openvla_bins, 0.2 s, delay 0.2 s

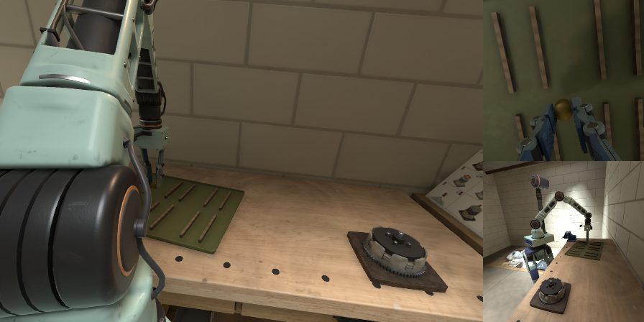R -295 63 756, -9 93 36, -99 -13 9, 23. Base. Camera 1320, 8 -93 -36

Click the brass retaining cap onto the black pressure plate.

164 131 118 129 135 131 23 128 128 128
